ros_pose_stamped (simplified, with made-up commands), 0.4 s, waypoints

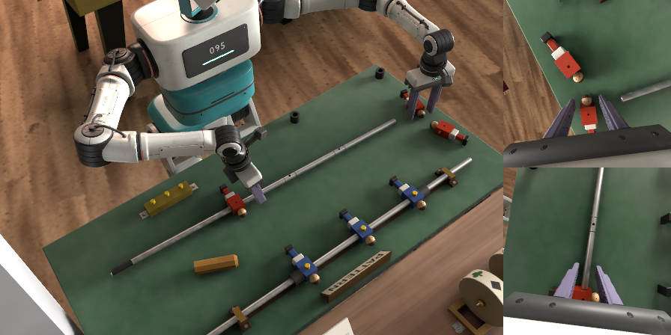R 445 -89 24, 1 23 -97, 100 -2 0, 40. L 480 490 20, 0 0 -100, -23 -97 0, 58. Base. Camera 1186 -495 1172, -56 30 -77, 55 84 -7
right_pose: {position: {x: 0.4447, y: -0.0886, z: 0.0244}, orientation: {x: -0.709, y: -0.696, z: -0.083, w: 0.080}}
right_gripper: {position: 0.0400}
left_pose: {position: {x: 0.4797, y: 0.4905, z: 0.0201}, orientation: {x: -0.994, y: 0.114, z: 0.002, w: 0.000}}
left_gripper: {position: 0.0578}
base: {forward: 0.0000, left: 0.0000, turn_left: 0.000}

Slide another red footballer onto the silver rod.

right_pose: {position: {x: 0.4449, y: -0.0888, z: 0.0177}, orientation: {x: -0.712, y: -0.693, z: -0.083, w: 0.079}}
right_gripper: {position: 0.0000}
left_pose: {position: {x: 0.4795, y: 0.4907, z: 0.0141}, orientation: {x: -0.994, y: 0.114, z: -0.001, w: 0.000}}
left_gripper: {position: 0.0178}
base: {forward: 0.0001, left: -0.0001, turn_left: 0.000}
